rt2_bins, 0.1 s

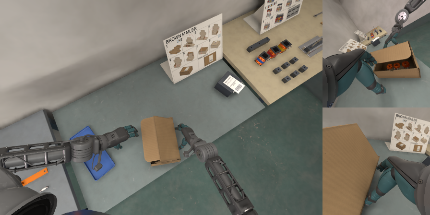R 399 8 855, -20 31 -93, 84 54 0, 96, tips 15 -10 124, 21 104 125, 4 105 125, -13 105 122. L 256 220 979, 13 -17 -98, -88 44 -19, 80, tips 15 1 124, 21 -94 125, 4 -94 125, -13 -95 121. Base. Head 26 69. Camera 210 24 1737, 33 16 -93, 44 -90 0

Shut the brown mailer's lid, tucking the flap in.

0 128 128 128 128 128 128 0 128 128 128 128 128 128 128 128 128 128 128 128 132 122 130 130 127 124 41 128 128 128 128 128 128 128 128 128 128 128 128 128 128 128 128 128
